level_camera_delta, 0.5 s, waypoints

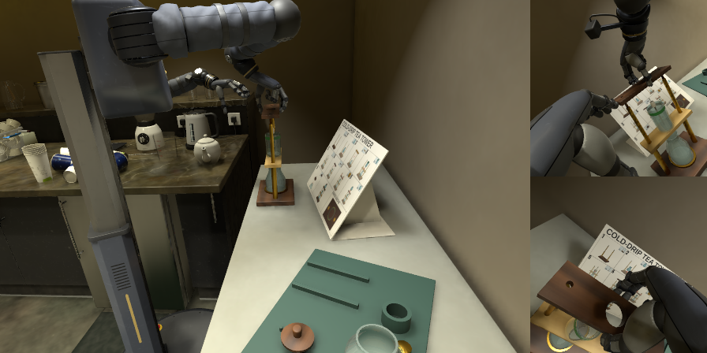R 8 197 1128, 1 100 1, 100 -1 -6, 52, tips 15 12 124, 24 80 125, 6 80 125, -10 43 56, -22 42 51. L -139 192 1297, 39 83 -40, -74 54 39, 96, tips 15 12 123, 21 -106 124, 4 -106 125, -13 -107 122, -28 -104 102. Camera 1383, -3 37 93, 100 7 0

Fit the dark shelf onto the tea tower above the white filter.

R500513501500500500485t501523496i498489498m500489497r500499500l500500500 L500500500
